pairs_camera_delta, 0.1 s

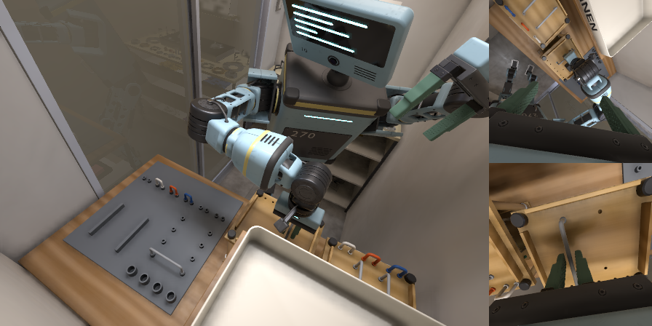R 124 190 633, -9 71 70, -87 -40 30, 18. L 301 -70 397, -52 61 60, -84 -25 -48, 110. Base. Camera 780, 10 -71 -70

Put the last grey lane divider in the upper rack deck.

R: position x=+0 y=-2 z=-2 | L: position x=+0 y=+0 z=+0
